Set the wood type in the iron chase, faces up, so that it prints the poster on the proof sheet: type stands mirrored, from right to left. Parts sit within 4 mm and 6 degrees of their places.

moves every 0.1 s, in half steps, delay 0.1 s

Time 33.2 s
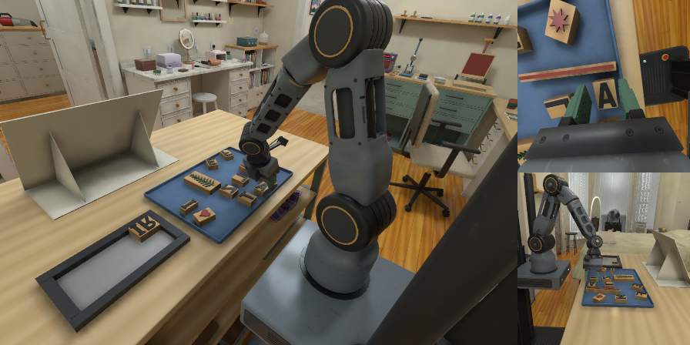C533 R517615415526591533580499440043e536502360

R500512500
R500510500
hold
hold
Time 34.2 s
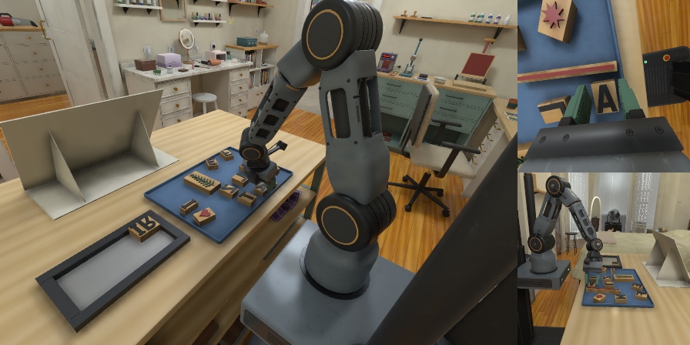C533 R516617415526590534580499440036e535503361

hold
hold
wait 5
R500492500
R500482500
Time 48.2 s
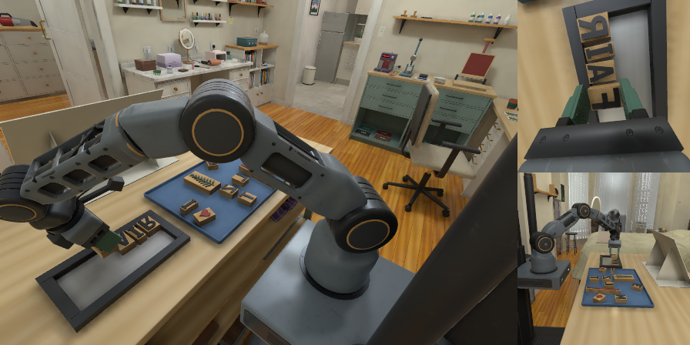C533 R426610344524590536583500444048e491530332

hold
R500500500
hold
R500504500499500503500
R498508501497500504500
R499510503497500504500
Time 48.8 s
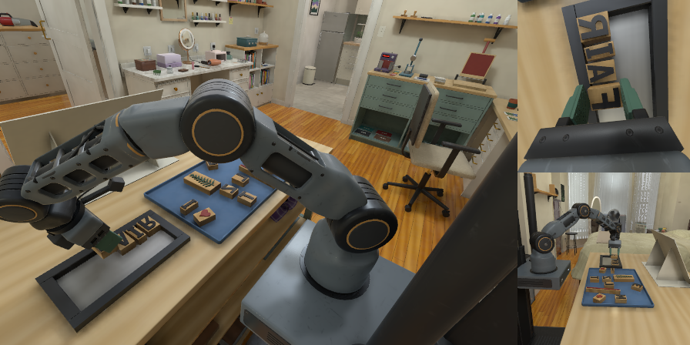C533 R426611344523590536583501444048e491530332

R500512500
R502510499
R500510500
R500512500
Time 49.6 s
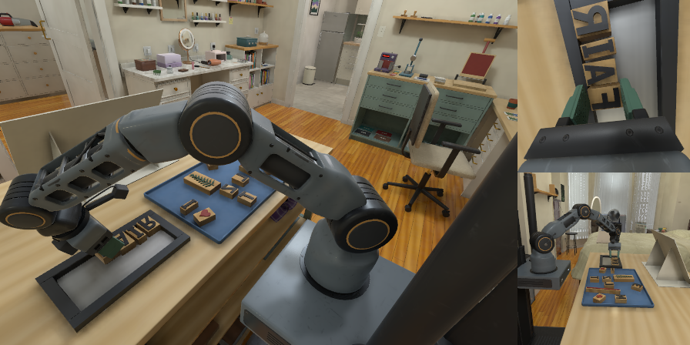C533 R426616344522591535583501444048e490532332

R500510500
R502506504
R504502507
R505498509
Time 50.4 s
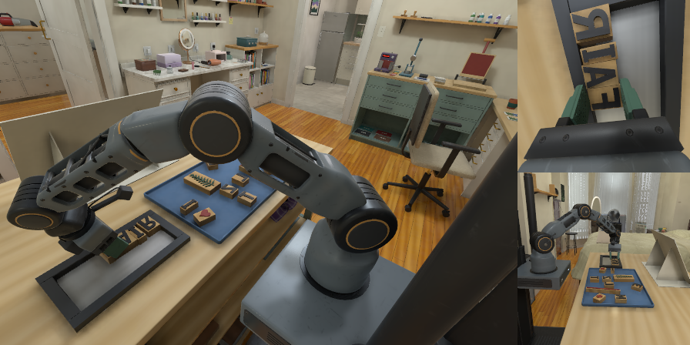C533 R427618346522591535583501444048e490531333

R504500507
R503500505
hold
hold
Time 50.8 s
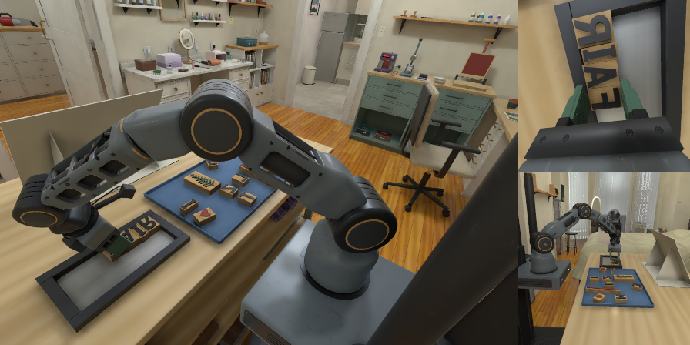C533 R427618347522591535583501444048e490531334

R500500500500500500510
R500500500500500500505
hold
hold
R500498500
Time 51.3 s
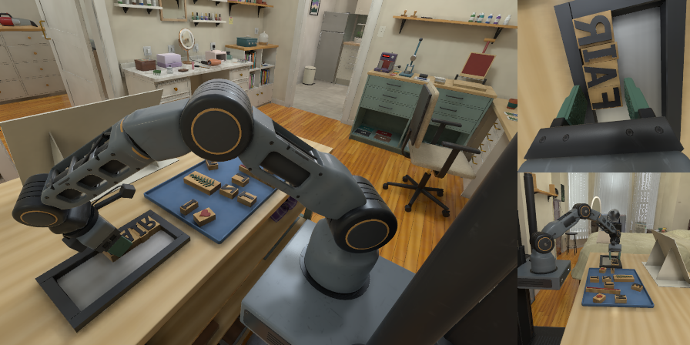C533 R427618347522591535583501444053e490531334

R501488502
R502478504
R509466509500492504500
R520458517499480507500
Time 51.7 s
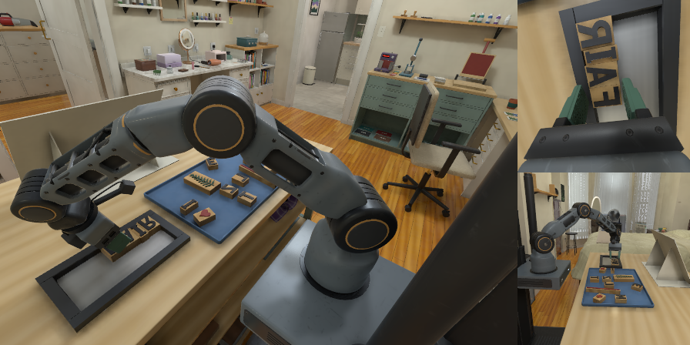C533 R428613348520591536584502446053e493527334

R541456530498460505500
R563460546499440503504
R582470561501424502500
R594480570503414501500
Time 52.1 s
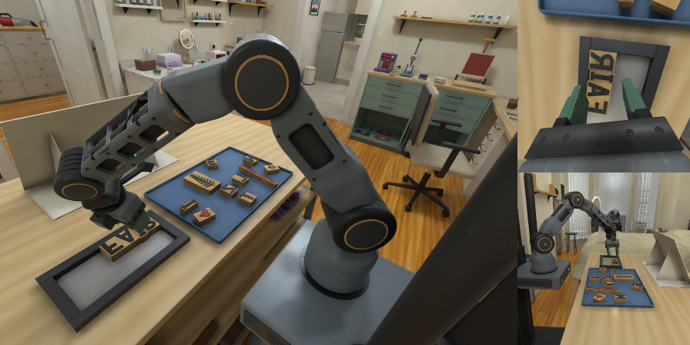C533 R443604360498592540600505494053e510511338

R602492573506412499500
R602502568508416498500
R592512562507426496500
R577518552505442497500
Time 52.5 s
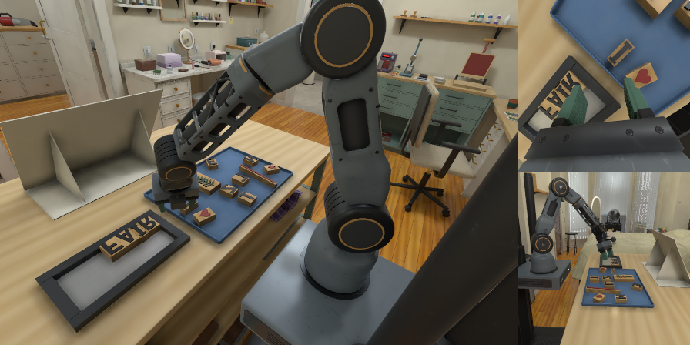C533 R462605372477590537588503547057e532500342

R555522536503460496500
R536522521501476493500
R518518513
R507514505501498497500
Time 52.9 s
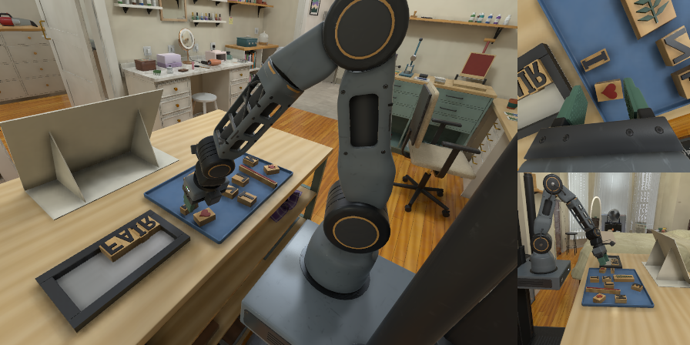C533 R471609378473591532576500565057e536499344

hold
R499502498500500500500
hold
hold
R500508500
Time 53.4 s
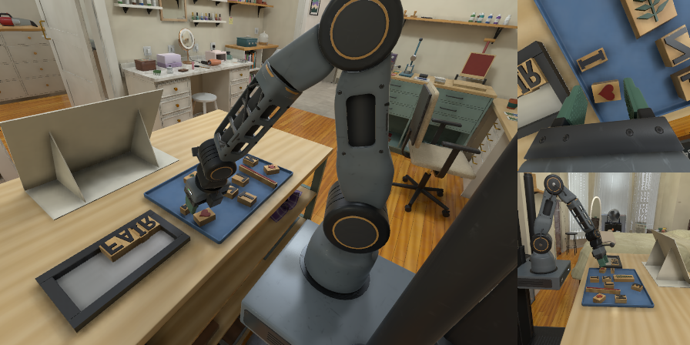C533 R471610378473591532576500565057e535499345

R500516500
R500520500498498501500
R501520502
R501520502
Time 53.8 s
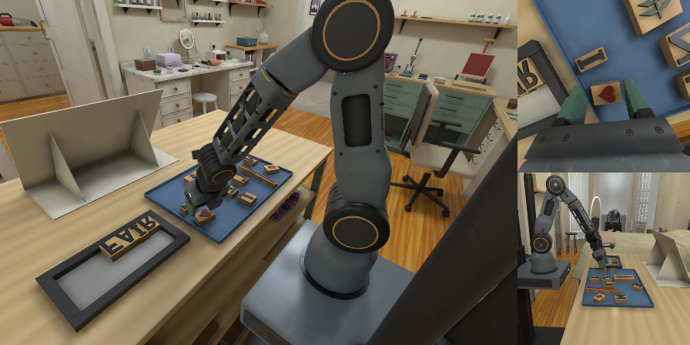C533 R471614378472591531576501565057e532500346

R500518500
R500512500
R500508500
hold
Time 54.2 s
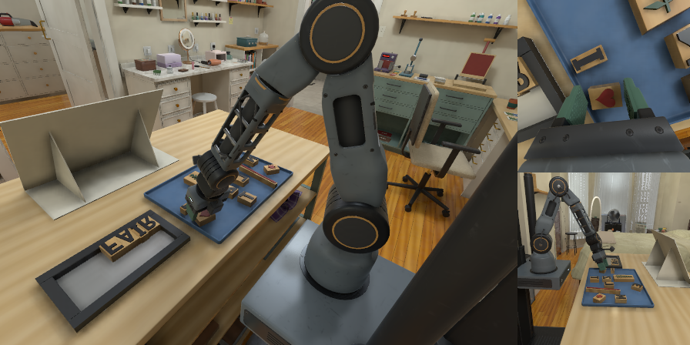C533 R471617378472591531576501565057e529501347

hold
hold
R500500500500500500460
R500500500500500500460
R500500500500500500460
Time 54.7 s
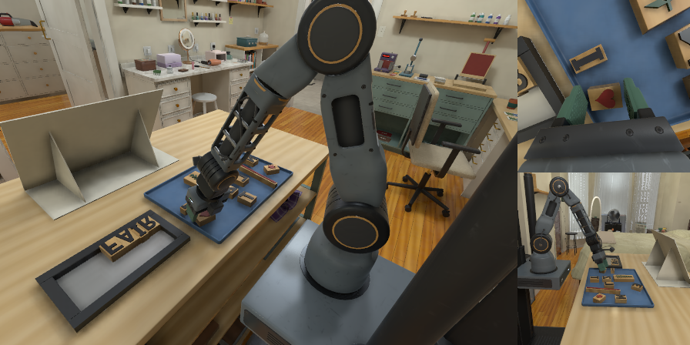C533 R471617378472591531576501565057e529501347

R500500500500500500460
R500500500500500500490
R500500500500500500490
R500500500500500500490
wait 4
R500488500
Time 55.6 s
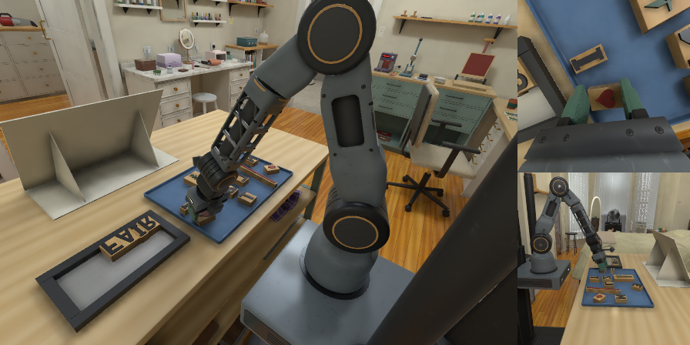C533 R471617378472591531576501565048e529501347

R500476500
R500464500500502500500
R495456498502504504500
R479452486507510512500
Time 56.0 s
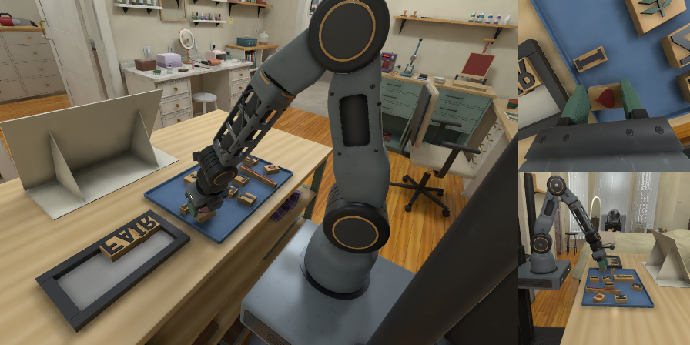C533 R471611378472591532576501565048e535499344

R461454473509518520500
R436462457506534515500
R417472442501550506500
R405488428498566501500
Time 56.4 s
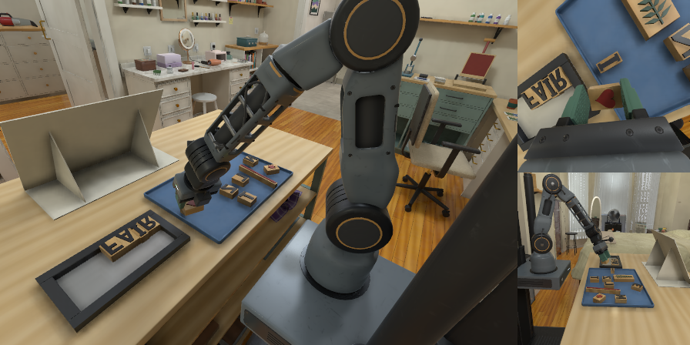C533 R461602371471586542587506548048e532500340

R400498419496578500500
R398508414493584499500
R400514415490586498500
R410520421487580498500
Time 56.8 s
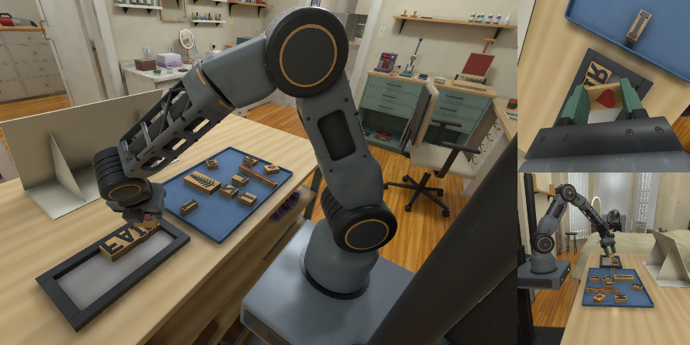C533 R438602353499588548599507490048e506514333

R423524432487568498500
R443526453491548496500
R465524473495530496500
R485518490497514499500
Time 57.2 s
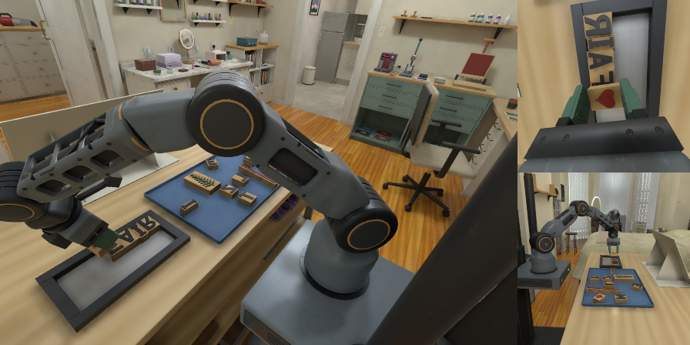C533 R424608340522590537585501447048e490532330

R495514498498504501500
hold
hold
hold
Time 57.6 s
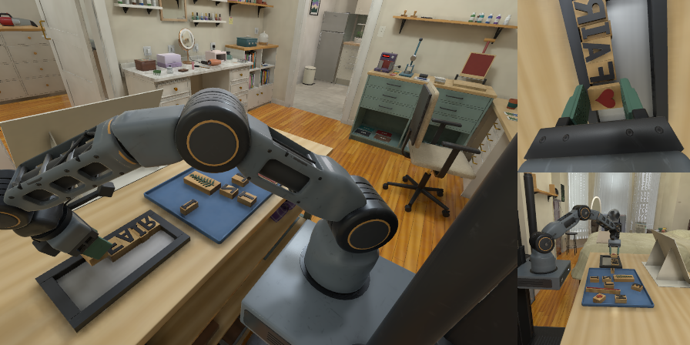C533 R422610339523591535583501444048e489533330

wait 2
R500502500
R498508501498500501500
R498512501
R501512502
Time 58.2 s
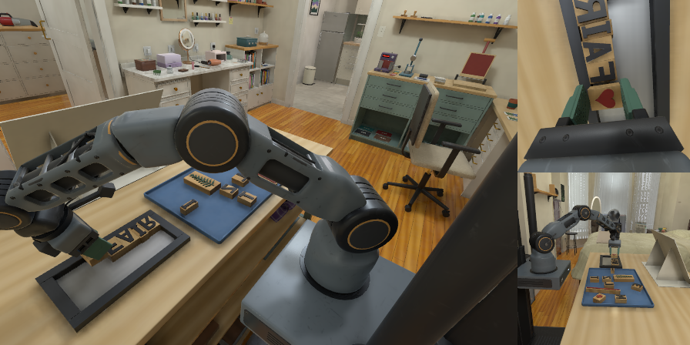C533 R422612339523591535583501444048e489534330

R500510500
R500510500
R500510500
R500510500
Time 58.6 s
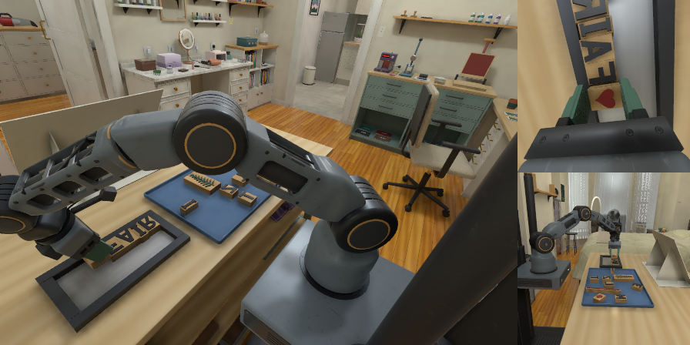C533 R422614339523591535583501444048e488535330

R500510500
R500510500
R500510500
R500510500
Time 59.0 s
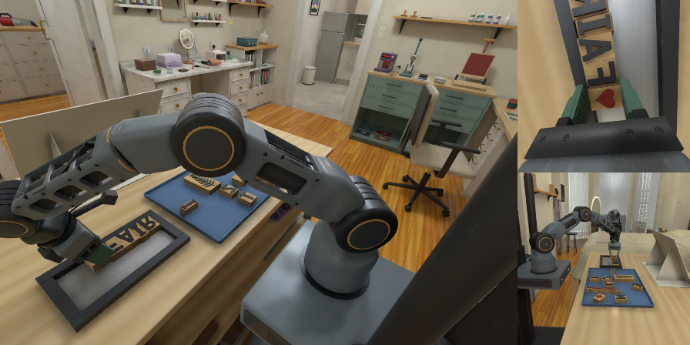C533 R422616339523591535583501444048e487536330

R499508503
R501504506
R501500506
hold
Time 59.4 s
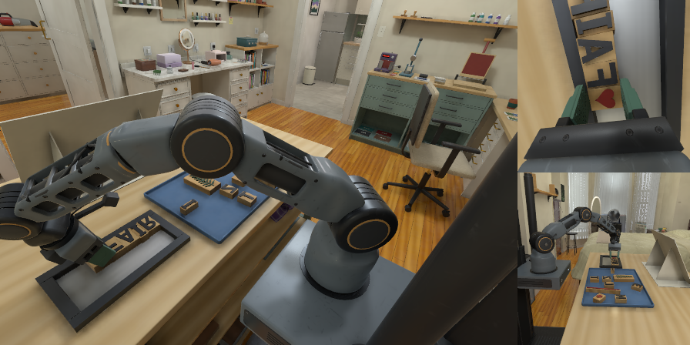C533 R422618340523591535583501444048e487536330

hold
R498500501500500500510
R498500501500500500505
hold
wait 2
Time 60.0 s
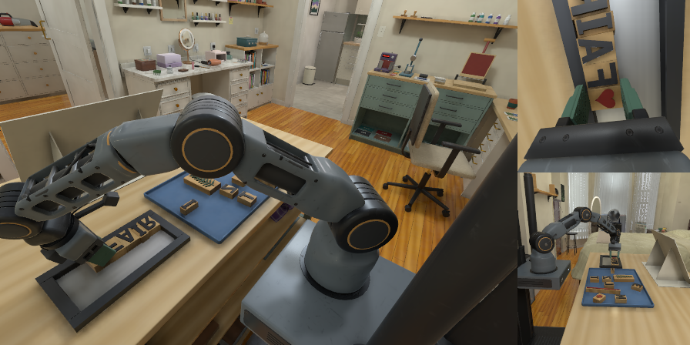C533 R422617340523591535583500444053e487536330

hold
R500498500
R500492500
R501482502
R509472509
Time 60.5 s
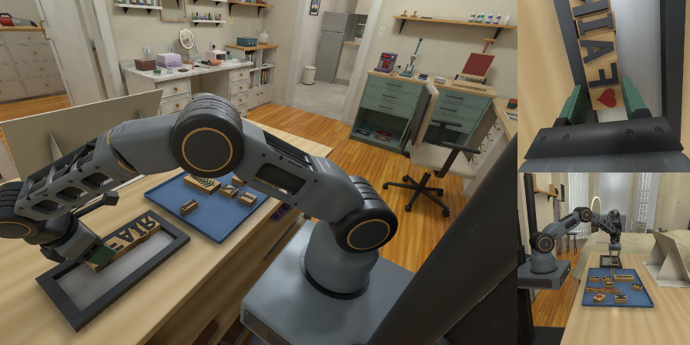C533 R422616340523591535583501444053e488535330

R518466517500502500500
R536460538
R554460560500502500490
R574464579501502497500
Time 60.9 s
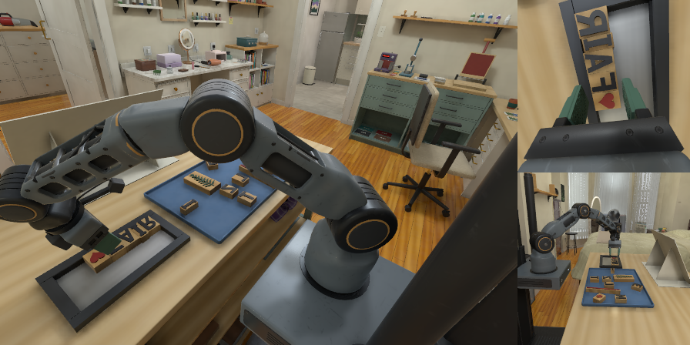C533 R428609346523591534582501443053e495525334

R586470590502504495500
R593476598501506493500
R596484601499510494500
R596490601499512494500
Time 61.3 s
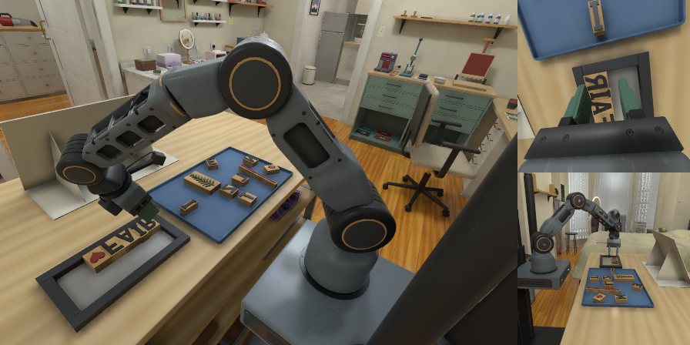C533 R450602369528590533579498439043e507513343

R595494599499512494500
R595498599500516496500
R595500599500518496500
R595500599499518498500
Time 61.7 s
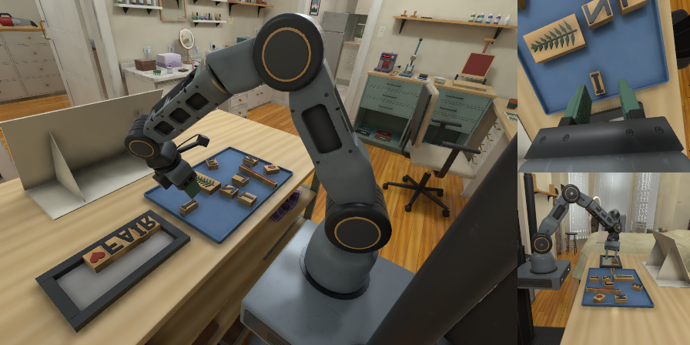C533 R468602387533590529573495432043e518507351

R596500601500520500500
R595500599501522502500
R595500601504522503500
R595502601504522503500
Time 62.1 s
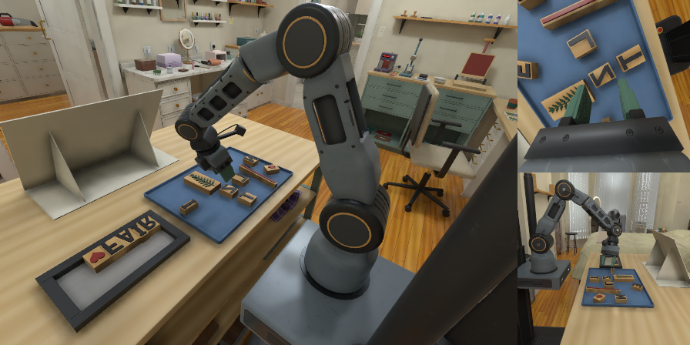C533 R490602408536590523562495422043e527505359

R594504600504522503500
R595508601505522504500
R592512601506522503500
R584518589505518502500
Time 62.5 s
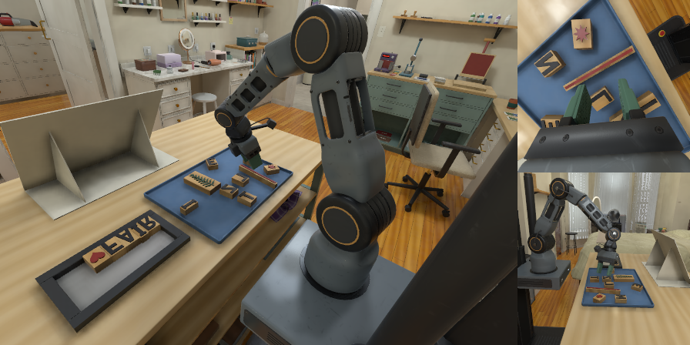C533 R511603430537591519548499412043e533506368

R571522578503514501500
R550524555500510500500
R532522535499506498500
R516518517
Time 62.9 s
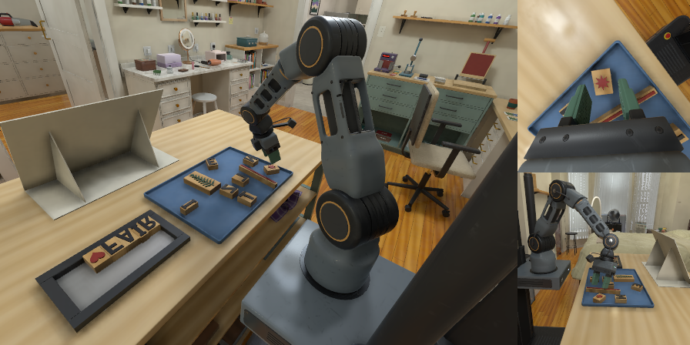C533 R525608444539591516539499408043e535510377

R506514506
R499508503
hold
hold
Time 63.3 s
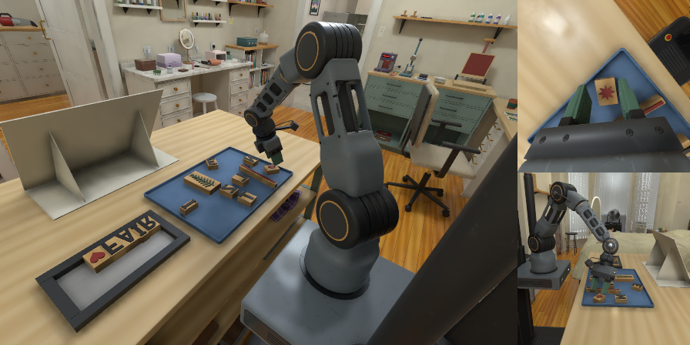C533 R526610445539591516539500408043e535511379

hold
R502508499
R501516497
R501520497
R502518499
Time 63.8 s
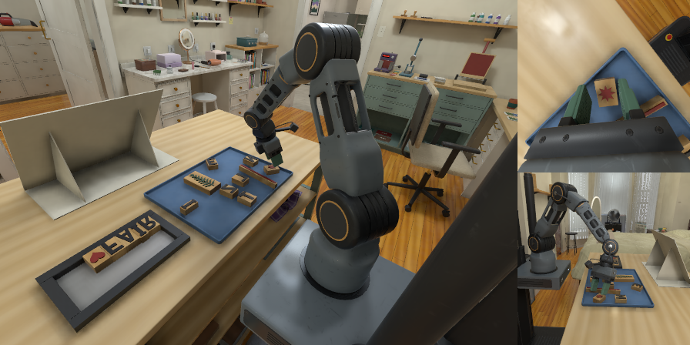C533 R526613445539591516539500408043e534512380

R502518499
R500518500
R500514500
R500508500
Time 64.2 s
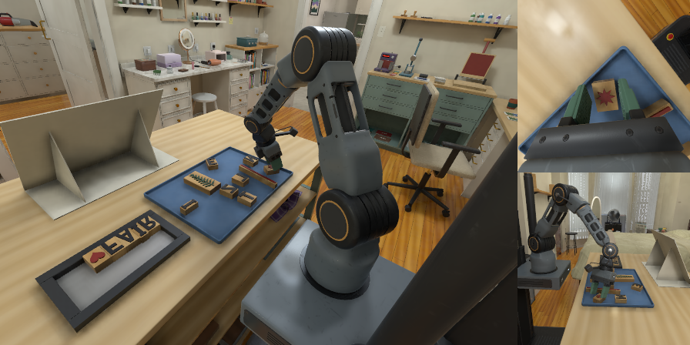C533 R526617445539591516539500408043e533513381

R500504500
hold
hold
R500500500502500499460
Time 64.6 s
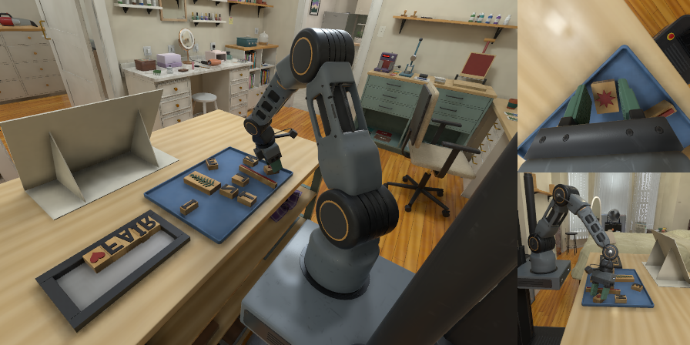C533 R526617445539591516539500408043e533513382

R500500500502500499460
R500500500500500500460
R500500500500500500460
hold
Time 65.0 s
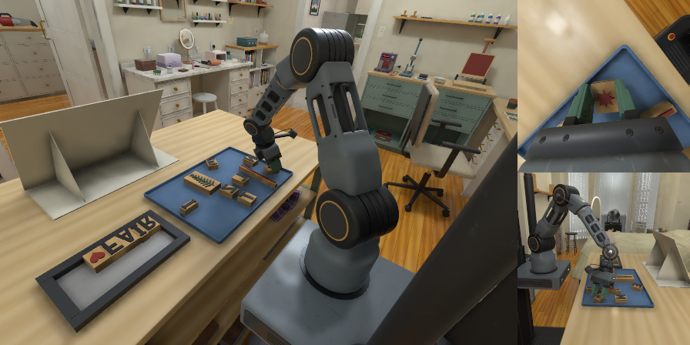C533 R526617445539590517539500408035e533513382

hold
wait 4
R500492500
R500480500
R500468500
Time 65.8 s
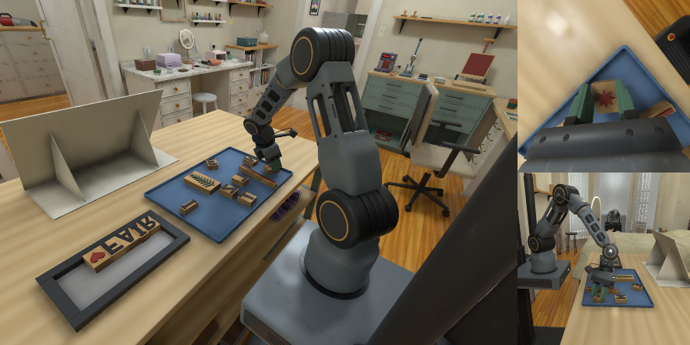C533 R526615445539590517539500408034e533513381

R498462496
R489458488505506504500
R478458475509510509500
R462462454511516512500
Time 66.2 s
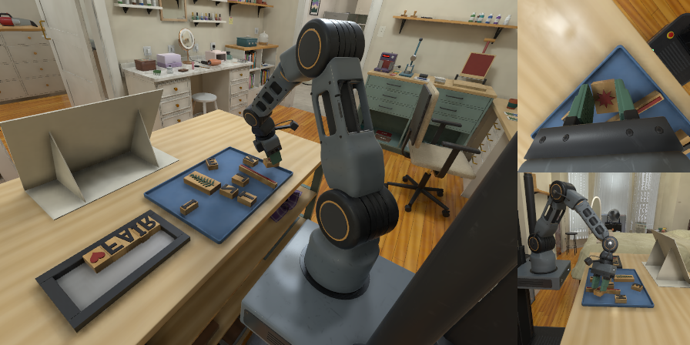C533 R523607442537591519535505407034e535508374

R446470432510524515500
R431476412506530515500
R422484401499532514500
R420492396495532512500
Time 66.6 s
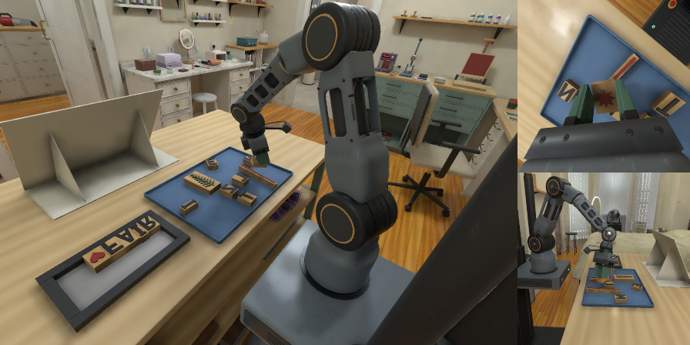C533 R509601424531594517515513402034e535503363

R419498394493532508500
R419500394490532507500
R418500392489532506500
R419500394491530505500
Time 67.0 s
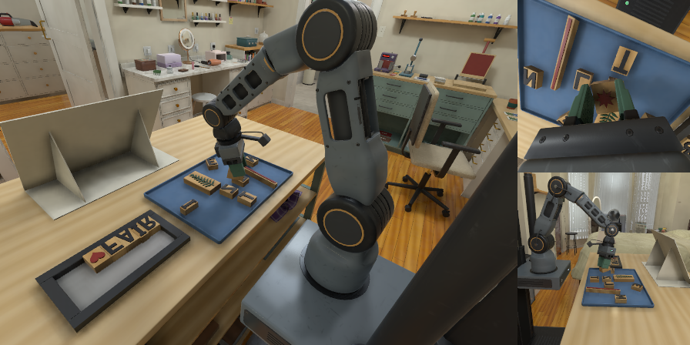C533 R491601401529596505490508401034e531503357

R419502394492530502500
R420504393490532498500
R420506393489532497500
R420510393490532494500
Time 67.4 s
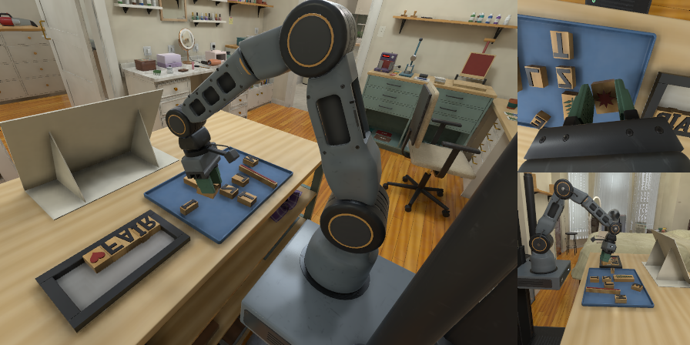C533 R474601378529595493468503405034e522505353

R420516393489532492500
R429522404490530490500
R439524419492526489500
R456526442494518489500
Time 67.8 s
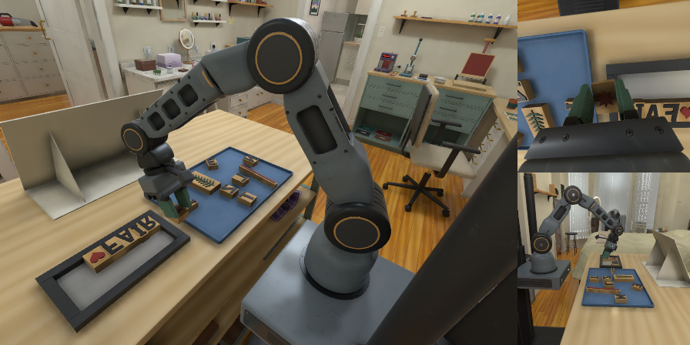C533 R458605358534592481448501414034e509512349

R474526464496512493500
R486522482498506496500
R495516496
hold
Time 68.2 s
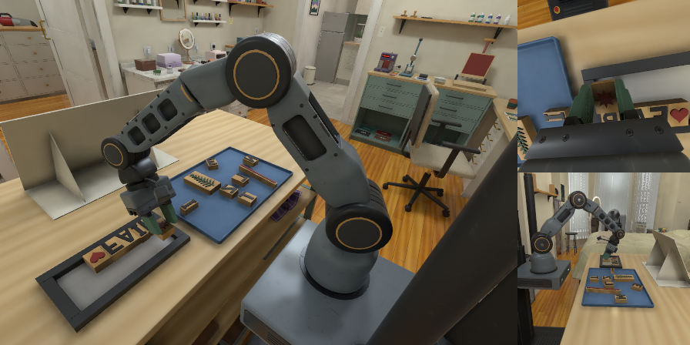C533 R454610353536591477444502417034e504516349

hold
R500500500
hold
R500502500
R500506500499500498500
R500510500
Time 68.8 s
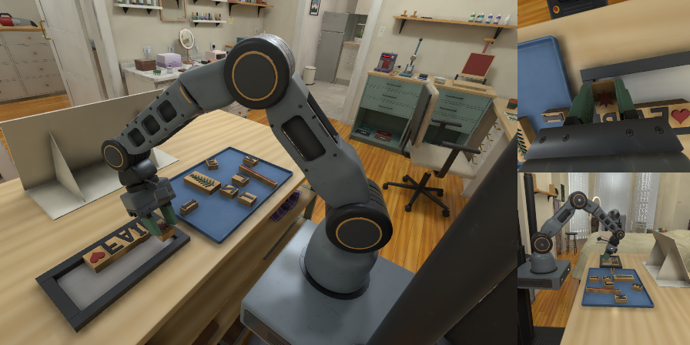C533 R454611353536590477444502417034e504516349

R500510500
R500510500
R500510500
R500510500
